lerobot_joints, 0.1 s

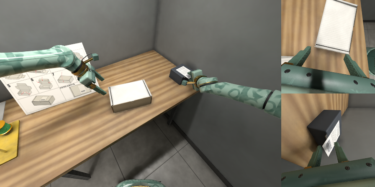R joints 74 46 -93 78 15 -38 -11, 697 -317 88, 87 -1 -50, 47 32 82, 36. L joints 101 47 -110 88 127 -58 -26, 563 201 144, 14 -45 -88, -95 -30 0, 97. Torso joints 314. Base. Head 0 50. Camera 153 0 566, 64 0 -77, 0 -100 0
{"right_j1.pos": 73.6, "right_j2.pos": 45.6, "right_j3.pos": -93.4, "right_j4.pos": 78.0, "right_j5.pos": 15.4, "right_j6.pos": -37.9, "right_j7.pos": -11.1, "right_grip.pos": 33, "left_j1.pos": 100.8, "left_j2.pos": 46.7, "left_j3.pos": -109.8, "left_j4.pos": 88.0, "left_j5.pos": 127.0, "left_j6.pos": -57.9, "left_j7.pos": -25.8, "left_grip.pos": 88, "t1.pos": 314.4, "forward.pos": 0.0, "left.pos": 0.0, "turn_left.pos": 0.0, "pan.pos": 0.1, "tilt.pos": 49.9}

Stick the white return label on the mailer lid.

{"right_j1.pos": 73.5, "right_j2.pos": 44.4, "right_j3.pos": -93.4, "right_j4.pos": 75.7, "right_j5.pos": 15.0, "right_j6.pos": -36.8, "right_j7.pos": -11.4, "right_grip.pos": 33, "left_j1.pos": 100.7, "left_j2.pos": 46.7, "left_j3.pos": -109.8, "left_j4.pos": 87.9, "left_j5.pos": 127.1, "left_j6.pos": -57.9, "left_j7.pos": -25.9, "left_grip.pos": 88, "t1.pos": 314.5, "forward.pos": 0.0, "left.pos": 0.1, "turn_left.pos": 0.0, "pan.pos": 0.2, "tilt.pos": 49.9}
